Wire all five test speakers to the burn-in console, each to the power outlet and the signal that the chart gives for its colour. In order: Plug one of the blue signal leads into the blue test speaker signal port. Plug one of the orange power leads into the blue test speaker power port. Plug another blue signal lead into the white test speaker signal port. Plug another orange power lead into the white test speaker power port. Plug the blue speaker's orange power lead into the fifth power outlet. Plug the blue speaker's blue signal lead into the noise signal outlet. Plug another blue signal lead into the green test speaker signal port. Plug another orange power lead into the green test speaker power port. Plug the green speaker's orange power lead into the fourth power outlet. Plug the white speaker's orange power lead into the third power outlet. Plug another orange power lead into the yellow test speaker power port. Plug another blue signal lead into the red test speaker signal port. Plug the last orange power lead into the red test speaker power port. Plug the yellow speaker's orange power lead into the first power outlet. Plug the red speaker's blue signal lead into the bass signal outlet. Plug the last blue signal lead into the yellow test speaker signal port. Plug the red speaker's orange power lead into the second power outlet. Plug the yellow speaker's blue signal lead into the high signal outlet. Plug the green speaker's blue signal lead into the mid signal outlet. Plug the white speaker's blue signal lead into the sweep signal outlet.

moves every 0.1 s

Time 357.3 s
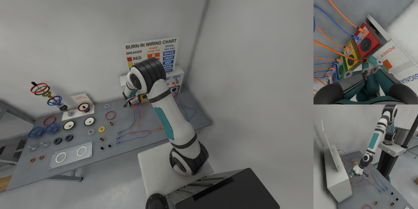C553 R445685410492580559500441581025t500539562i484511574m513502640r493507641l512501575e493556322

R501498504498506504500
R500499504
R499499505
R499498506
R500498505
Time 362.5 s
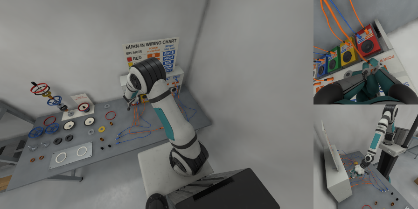C553 R446686407491579561469439573034t500539561i484511573m512514646r489515646l511501575e492556321

hold
hold
R502499501r501499500
R501499503
R501500504t500496523
R501500503501500501500
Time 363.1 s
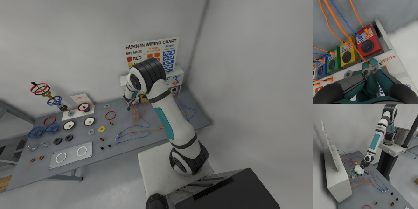C553 R446686408491578561469439573033t500539561i484511573m512514646r489513646l511501575e492556322

Rr500502501
Rm499501501r500504501
Rr500506502
Rm498502502r500508502
Rm493495499r507495499
Rm491491496r509492497
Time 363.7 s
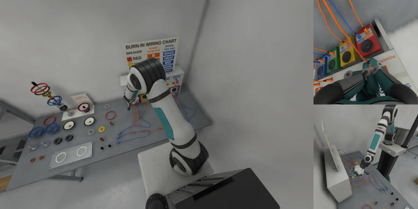C553 R446686408490578562469439573033t500539561i484511573m510513647r489514647l511501575e492557322

Rm491491495
Rm494496497r506496497
Rm495499498r503502500
R502499499r503504500
Rr504504500
hold
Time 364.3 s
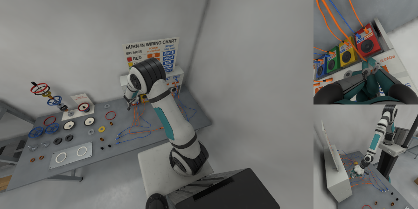C553 R446686409490578562469439573027t500539561i484511573m508509646r491510646l511501575e492556322

hold
hold
R500498503
R499496505
R498495508
R497494509
